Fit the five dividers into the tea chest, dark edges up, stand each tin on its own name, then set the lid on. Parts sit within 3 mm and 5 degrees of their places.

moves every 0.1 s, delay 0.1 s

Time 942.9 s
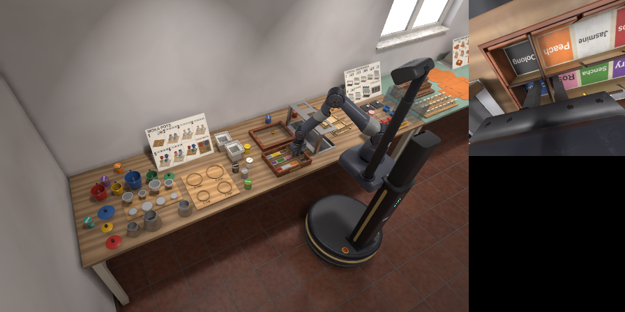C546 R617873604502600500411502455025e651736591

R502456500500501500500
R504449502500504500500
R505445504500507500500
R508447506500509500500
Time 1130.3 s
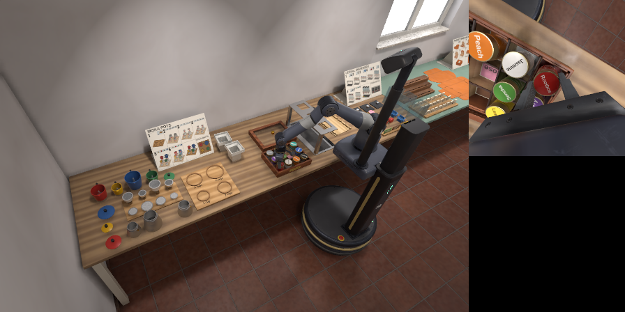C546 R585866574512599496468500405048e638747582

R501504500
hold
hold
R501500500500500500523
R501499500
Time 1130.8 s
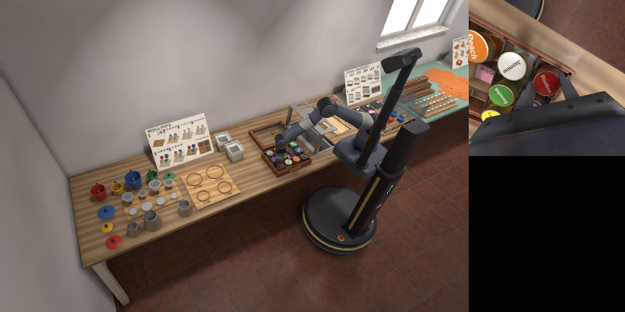C546 R585868574511599496468500405048e637749582

hold
hold
hold
hold
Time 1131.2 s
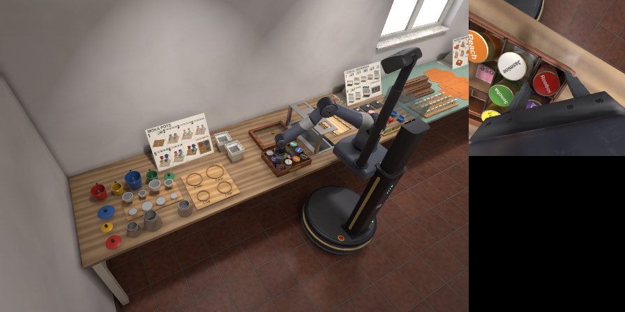C546 R585868574512599496468500405071e638749582

R501497500
R501493500
R501483500
R501470500
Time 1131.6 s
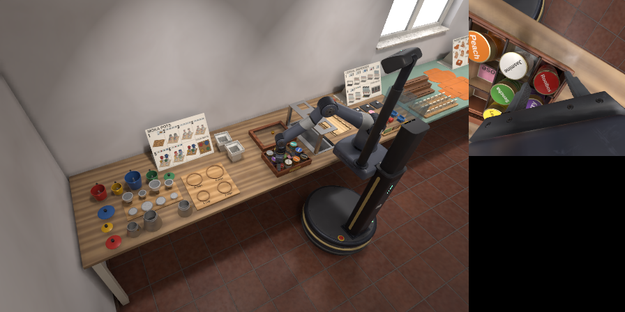C546 R585865574512599496468500405071e639747582

R502457502
R504446503
R509439506
R515437510500501500500
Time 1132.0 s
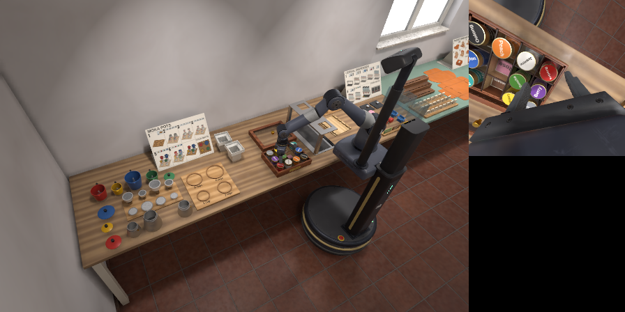C546 R587842575511599496468500405071e647732583

R524444517500502500500
R533453523
R541466529501501500500
R548479535501502501500
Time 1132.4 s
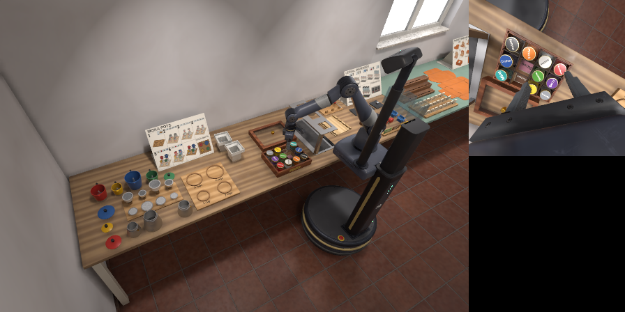C546 R600822584510599496466500406071e664715588

R553491538
R553498538500502500500
R554500539500502500500
R553500538501502500500
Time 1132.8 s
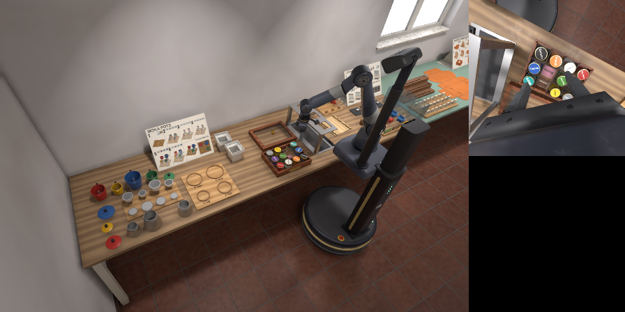C546 R624819601509600496463499407071e681704595

R553500538501502501500
R553500538501502501500
R554499539501502500500
R554500539501502500500
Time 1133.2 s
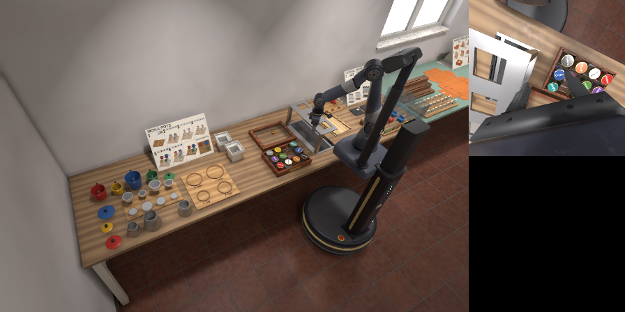C546 R644819615507600496461499408071e693700598

R554500539501502500500
R555500540501502500500
R555500540501502500500
R554500539501502500500
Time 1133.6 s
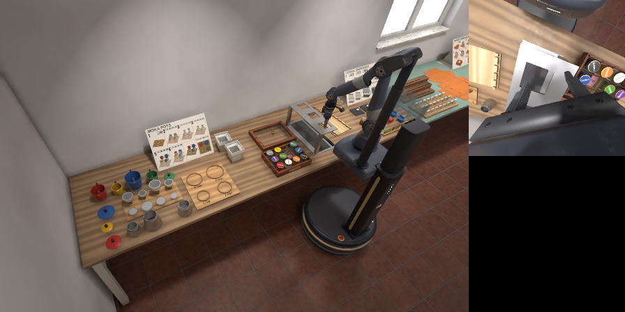C546 R668819632506600496458499409071e706696600

R553500539502502500500
R553500539502502500500
R554500540501502500500
R554500540501502500500
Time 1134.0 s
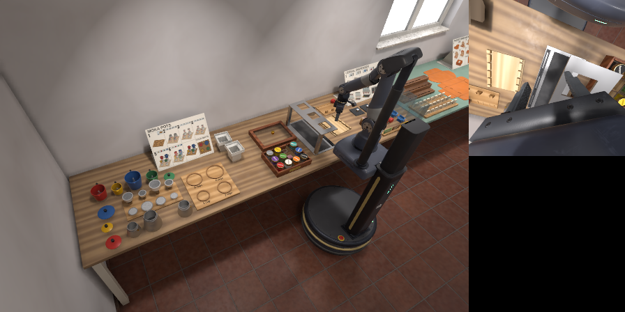C546 R694819650503600497455499411071e714696603

R555500540501502499500
R554500540501502499500
R554500541502502500500
R554500540502502500500
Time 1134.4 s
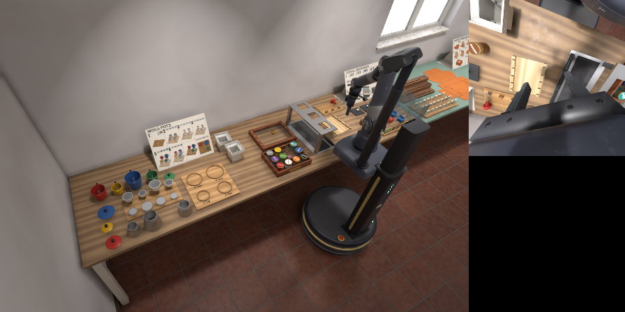C546 R718819667502600498452499412071e720698612

R554500539501502499500
R554500539500502499500
R555500540501502500500
R555500540501502500500
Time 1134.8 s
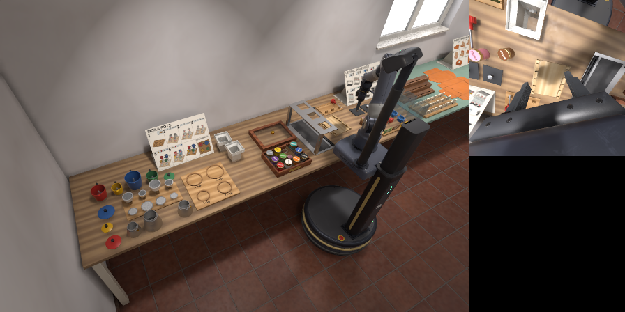C546 R741819683501600498449499414071e728702624

R553506539501502500500
R551515538501502500500
R545527533501502500500
R538541527
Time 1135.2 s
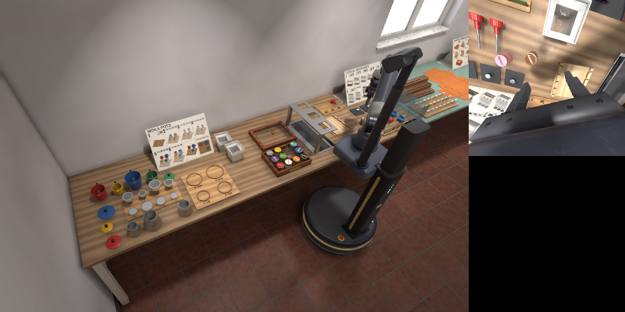C546 R763825699500600499447499415071e740712639

R528552521501501500500
R517556514
R509552508
R504545504
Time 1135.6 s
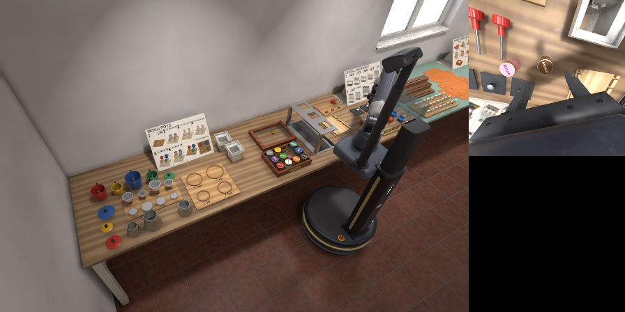C546 R772848705499600499446499416071e749727653

R501532501
R500522500
R500512500
hold
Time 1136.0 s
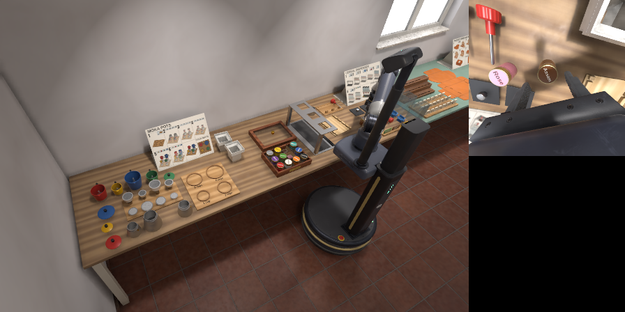C546 R772859705500600499446499416071e751734657

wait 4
R499500499
hold
R499499499
R499499499
hold
R500501500
